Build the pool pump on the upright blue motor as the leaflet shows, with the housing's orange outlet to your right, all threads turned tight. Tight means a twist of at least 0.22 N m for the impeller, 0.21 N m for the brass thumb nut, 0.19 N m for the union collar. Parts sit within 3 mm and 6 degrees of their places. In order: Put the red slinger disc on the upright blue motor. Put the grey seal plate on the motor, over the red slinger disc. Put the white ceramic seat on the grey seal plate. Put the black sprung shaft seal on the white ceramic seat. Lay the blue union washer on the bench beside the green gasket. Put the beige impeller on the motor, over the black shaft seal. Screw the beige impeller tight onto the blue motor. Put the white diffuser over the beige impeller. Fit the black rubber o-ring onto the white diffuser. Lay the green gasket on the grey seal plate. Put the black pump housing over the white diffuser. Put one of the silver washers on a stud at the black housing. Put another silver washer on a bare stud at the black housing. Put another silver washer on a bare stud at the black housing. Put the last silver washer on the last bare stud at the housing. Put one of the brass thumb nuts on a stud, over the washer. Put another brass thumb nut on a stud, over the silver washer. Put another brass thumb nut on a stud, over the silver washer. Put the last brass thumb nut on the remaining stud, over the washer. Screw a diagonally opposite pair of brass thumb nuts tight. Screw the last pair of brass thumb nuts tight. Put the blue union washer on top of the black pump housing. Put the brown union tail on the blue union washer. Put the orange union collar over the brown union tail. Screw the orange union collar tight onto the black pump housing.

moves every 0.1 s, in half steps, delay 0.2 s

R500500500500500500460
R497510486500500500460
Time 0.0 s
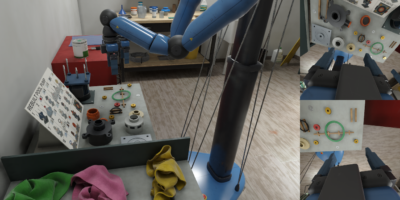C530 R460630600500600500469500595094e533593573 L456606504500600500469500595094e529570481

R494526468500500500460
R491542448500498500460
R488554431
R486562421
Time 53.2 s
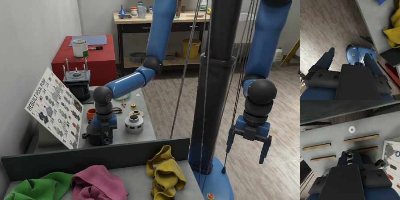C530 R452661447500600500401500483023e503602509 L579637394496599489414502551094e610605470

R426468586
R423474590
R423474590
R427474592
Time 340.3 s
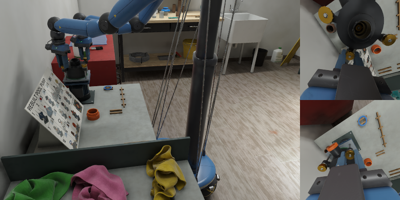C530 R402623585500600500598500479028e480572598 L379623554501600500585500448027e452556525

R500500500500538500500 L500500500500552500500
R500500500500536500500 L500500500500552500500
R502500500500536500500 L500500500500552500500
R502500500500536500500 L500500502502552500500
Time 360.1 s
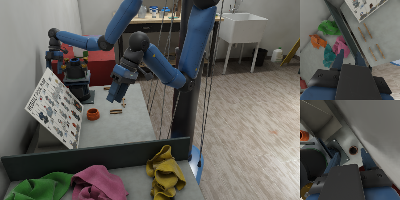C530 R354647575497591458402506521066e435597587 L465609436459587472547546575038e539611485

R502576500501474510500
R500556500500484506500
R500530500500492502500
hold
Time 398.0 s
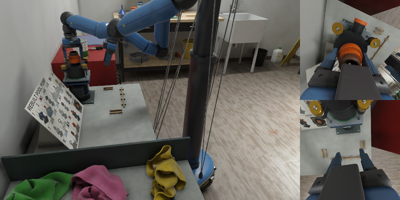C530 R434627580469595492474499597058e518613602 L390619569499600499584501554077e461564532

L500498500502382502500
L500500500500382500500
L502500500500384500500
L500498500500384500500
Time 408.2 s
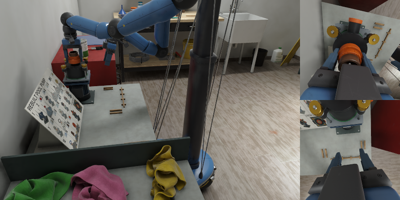C530 R434627580469595492474500597058e518613602 L390620569500600500600500510069e461564532

L500500498500516500500
L500500498500514500500
L502500498500512500500
L502500498500512500500
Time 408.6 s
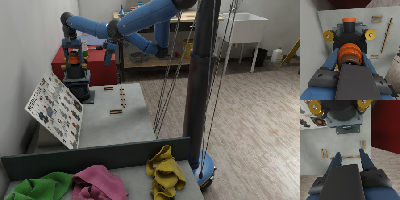C530 R434627580469595492474500597058e518613602 L390620569500600500600500491069e461564532

L502500498500512500500
L502500498500512500500
L502498498500496500500
hold
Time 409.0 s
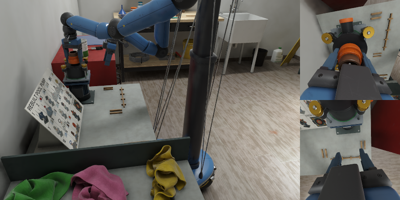C530 R434627580469595492474500597058e518613602 L390620569500600500598500481069e461565532

hold
L502498498500500500500
hold
L502498498500506500500
L502498498500524500500
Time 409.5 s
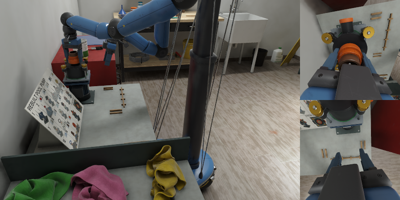C530 R434627580469595492474500597058e518613602 L390620569500600500599500484069e461565532

L502498498500542500500
L502498498500550500500
L502498498500550500500
L502498498500550500500
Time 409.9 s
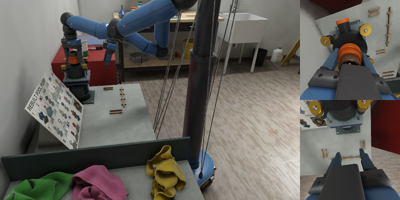C530 R434627580469595492474500597058e518613602 L390620569500600500593500463069e461565532

L502498498500550500500
L502498498500550500500
L502498498500550500500
L502498498500550500500
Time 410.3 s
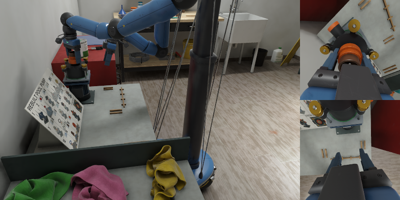C530 R434627580469595492474500597058e518613602 L390620569500600500569500427069e461565532

L502498498500552500500
L504498500500556500500
L508498502500552500500
L506498500500532500500
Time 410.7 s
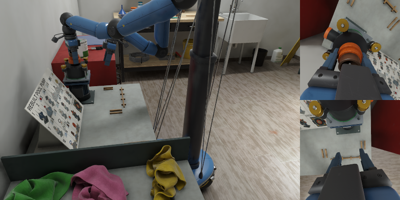C530 R433627580470595492474500597058e517613602 L389620569500600500544500410070e461564532

hold
hold
L502498498500500500500
hold
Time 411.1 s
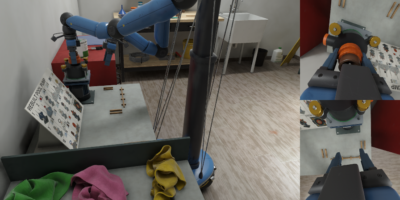C530 R434627580469595492474500597058e518613602 L390620569500600500528500404069e461564532

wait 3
L502498500500500500510
L502498500500500500508
hold
hold
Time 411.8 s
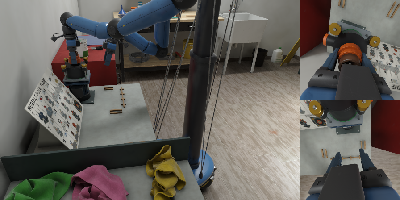C530 R434627580469595492474500597058e518613602 L390620569500600500528500404070e461564532

L500484500500502500500
L502456500500500502500
L502428500504486508500
L504408500511466515500
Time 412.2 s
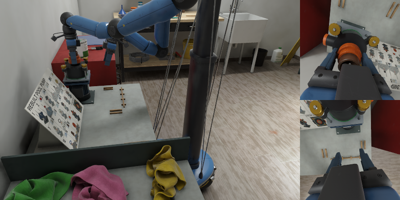C530 R434627580469595492474499597058e518613602 L390617569499600500527500404077e461564532

L514420493517458519500
L531456484519462521500
L545484476519466523500
L560500469521462521500
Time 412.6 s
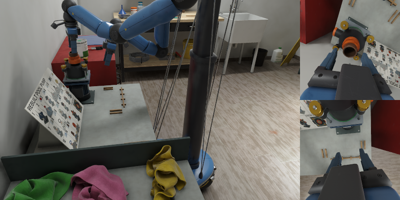C530 R434627580469595492474500597058e518613602 L392600568486599508548514413077e467576529

L578512460527454519500
L588518453529452515500
L588518453526454507500
L576516460522460501500
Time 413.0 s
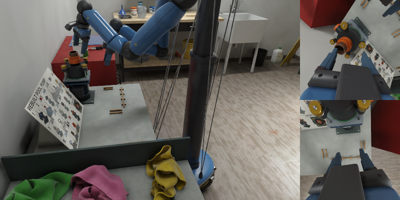C530 R434627580469595492474500597058e517613602 L407601561466592518568537437077e486596519

L558514469518468499500
L535510482510480497500
L514506493
hold
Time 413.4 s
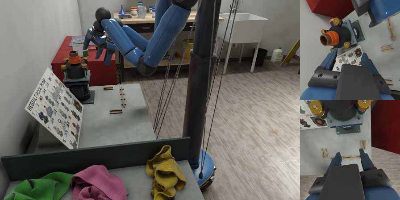C530 R434627580469595492474499597058e518613602 L422603553459588522581547464077e499605512

L500502500500500500500
hold
hold
hold
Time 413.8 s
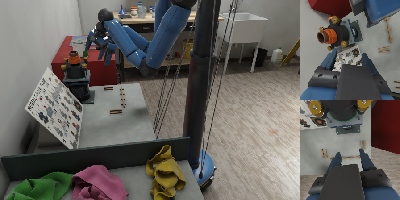C530 R434627580469595492474500597058e518613602 L422604552459589522582546465077e499605512

hold
hold
hold
hold
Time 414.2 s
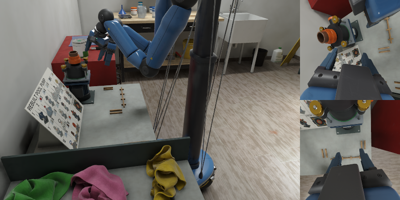C530 R434627580469595492474499597058e518613602 L422604552459589522582546465077e499605512

hold
hold
hold
hold
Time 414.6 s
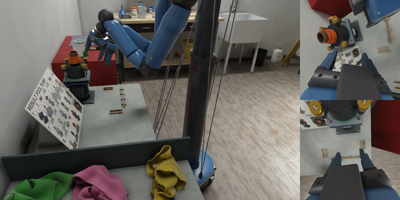C530 R434627580469595492474499597058e518613602 L422604552459589522582546465077e499605512

hold
hold
hold
hold
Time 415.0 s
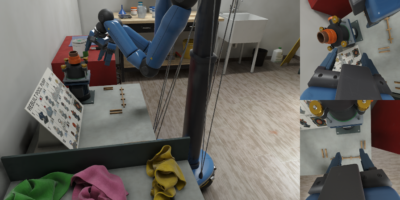C530 R434627580469595492474499597058e518613602 L422604552459589522582546465077e499605512

done
